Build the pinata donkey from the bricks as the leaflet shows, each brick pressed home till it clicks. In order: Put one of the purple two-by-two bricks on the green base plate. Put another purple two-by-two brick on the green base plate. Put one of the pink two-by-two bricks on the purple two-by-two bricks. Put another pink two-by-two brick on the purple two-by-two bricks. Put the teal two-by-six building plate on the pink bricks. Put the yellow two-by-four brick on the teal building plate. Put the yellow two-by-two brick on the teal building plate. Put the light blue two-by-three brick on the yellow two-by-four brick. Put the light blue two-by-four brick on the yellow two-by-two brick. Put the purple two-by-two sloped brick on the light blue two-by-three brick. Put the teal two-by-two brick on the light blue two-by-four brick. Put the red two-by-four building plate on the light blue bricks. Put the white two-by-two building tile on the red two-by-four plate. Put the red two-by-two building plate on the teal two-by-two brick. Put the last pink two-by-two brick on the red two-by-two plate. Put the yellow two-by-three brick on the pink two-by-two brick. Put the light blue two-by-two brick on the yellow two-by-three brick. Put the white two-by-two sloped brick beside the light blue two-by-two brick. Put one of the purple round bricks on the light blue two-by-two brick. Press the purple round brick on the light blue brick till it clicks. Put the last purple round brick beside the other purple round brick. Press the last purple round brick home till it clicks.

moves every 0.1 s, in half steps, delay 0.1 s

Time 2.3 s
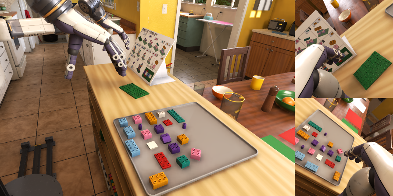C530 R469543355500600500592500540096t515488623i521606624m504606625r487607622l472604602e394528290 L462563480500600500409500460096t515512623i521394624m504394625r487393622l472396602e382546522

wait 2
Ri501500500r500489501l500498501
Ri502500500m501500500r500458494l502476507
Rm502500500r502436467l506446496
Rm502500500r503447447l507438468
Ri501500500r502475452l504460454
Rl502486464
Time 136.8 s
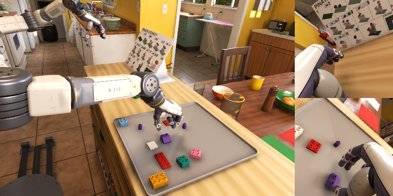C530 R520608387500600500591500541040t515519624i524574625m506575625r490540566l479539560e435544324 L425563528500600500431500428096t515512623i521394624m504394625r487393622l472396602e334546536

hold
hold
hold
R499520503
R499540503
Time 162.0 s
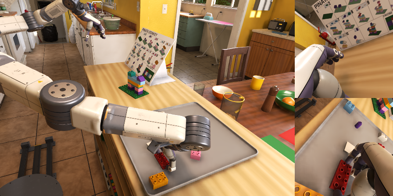C530 R515622360500600500460500592039t515510614i515584615m506544574r490540566l479539559e451563347 L424563528500600500431500428096t515512623i521394624m504394625r487393622l472396602e334546536

hold
Rt500503500i500496500
Rt500506499i501493499m500500497r500500497l500500498
Rl501500497
Rm500500497r500500497
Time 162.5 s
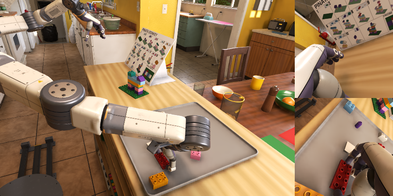C530 R516622360500600500460500592037t515512614i515583615m506544573r490540565l479539558e451563348 L424563528500600500431500428096t515512623i521394624m504394625r487393622l472396602e334546536

Rm500500497r500500497l501501497
Rt500504500m500500497r500500497
Ri500495500m500500497l500500498
Rm500500497r500501497l500500498
R500500500
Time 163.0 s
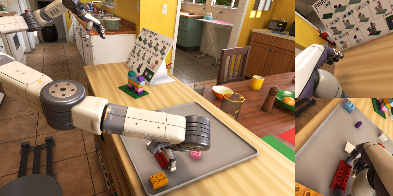C530 R516622360500600500460500592037t515512614i515583615m506544568r490540560l479540554e451563348 L424563528500600500431500428096t515512623i521394624m504394625r487393622l472396602e334546536

R500494500m500500497l500501498
R502480499e496482491
R502462499m500501498r500501499l500501499
R499442510500506500500
R492426532500514500500
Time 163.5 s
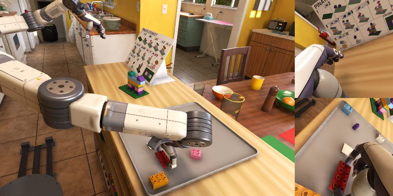C530 R516617360500600500460500592035t515513614i515581615m506544564r490541558l478541552e450560346 L425563528500600500431500428096t515512623i521394624m504394625r487393622l472396602e334546536

R486420555500524500500t500504499r499501499
R480426581500530500500
R476438600503534501500
R474448612503536501500
R472456617503536501500
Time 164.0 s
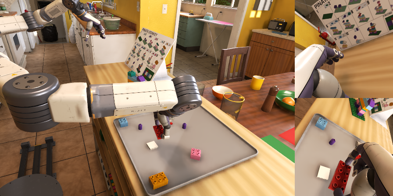C530 R512601377500600500480501598035t515513614i515581615m506545564r490542557l478541552e444552333 L424563528500600500431500428096t515512623i521394624m504394625r487393622l472396602e334546536

R472462620500534500500
R474468619500532500500
R472472620502532499500
R472476620503532501500
R472478620503532501500
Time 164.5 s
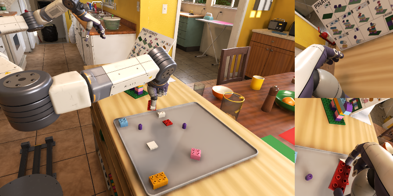C530 R505593404500600499507501600035t515513613i515581615m506545564r490542557l478541552e442550331 L425563528500600500431500428096t515512623i521394624m504394625r487393622l472396602e334546536

R473480622500532500500
R473482622500532500500
R471484623500534500500e534520559
R472486620502534499500e534514562
R471490623502534499500e537518577
